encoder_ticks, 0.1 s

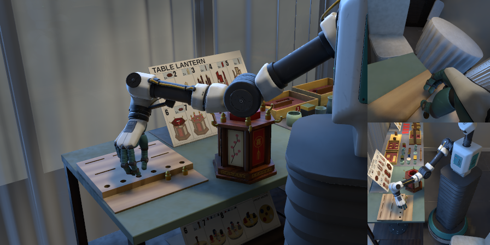R joints 49 2 50 39 -95 -70, 574 -141 70, -14 4 -99, 24 97 0, 22, tips 15 28 124, 24 65 125, 6 66 125, -10 40 66, -21 40 59. Torso joints 442. Base. Camera 89 826 611, 31 -88 -36, -95 -32 -5
2600,2072,2613,2497,965,1246,22,15,28,124,24,65,125,6,66,125,-10,40,66,-21,40,59,442,0,0,2048

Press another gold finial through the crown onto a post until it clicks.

2590,2071,2634,2496,959,1254,23,15,28,124,24,65,126,6,66,125,-10,40,66,-21,39,59,442,-10,9,2008
